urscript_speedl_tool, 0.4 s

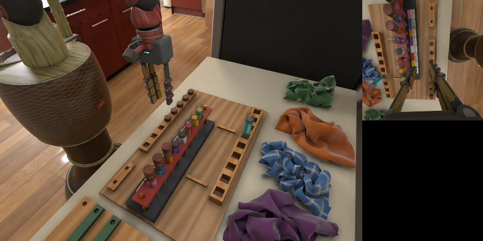R -74 395 506, 6 100 -5, -87 7 49, 36. Camera 595, -3 70 71, 100 4 0

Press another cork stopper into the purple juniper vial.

speedl(in_tool([-0.135, 0.098, 0.084, 0.00, 0.01, 0.02]), a=5)
rq_move(186)
